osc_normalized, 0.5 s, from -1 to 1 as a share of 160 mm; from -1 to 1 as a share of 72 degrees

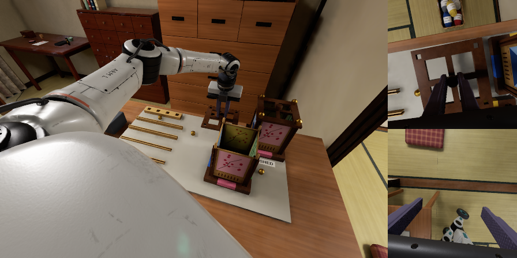R 400 -570 501, 0 0 -100, -91 -41 0, 128. L 625 392 137, 14 7 -99, 46 -89 0, 22. Base. Head 46 45. Camera 126 59 622, 49 52 -70, 73 -69 0

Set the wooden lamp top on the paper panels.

[0.000, 0.000, 0.000, 0.000, 0.000, 0.000, -1.00, -0.037, -0.045, 0.695, -0.002, -0.001, -0.016, 1.00, 0.000, 0.000, 0.000, 0.000, 0.000]
